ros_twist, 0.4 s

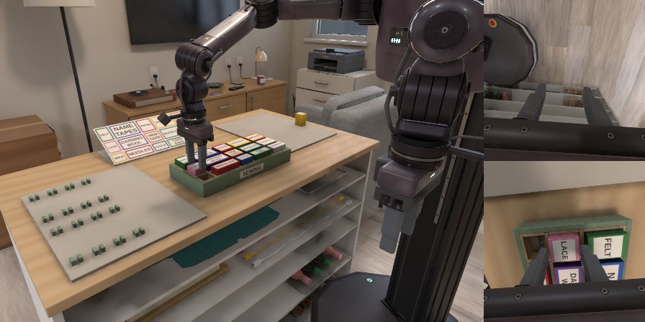R 578 -253 76, 0 0 -100, 40 -92 0, 45. L 389 299 167, 0 0 -100, 91 41 0, 51. Base. Camera 737 601 467, -30 -86 -41, -94 33 0

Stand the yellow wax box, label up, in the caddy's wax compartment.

right_twist: {linear: {x: -0.121, y: -0.085, z: 0.070}, angular: {x: 0.00, y: 0.00, z: 0.00}}
right_gripper: {position: 0.051}
left_twist: {linear: {x: 0.001, y: 0.001, z: -0.001}, angular: {x: 0.00, y: 0.00, z: 0.00}}
left_gripper: {position: 0.051}
cmd_vel: {linear: {x: 0.000, y: 0.000}, angular: {z: 0.000}}
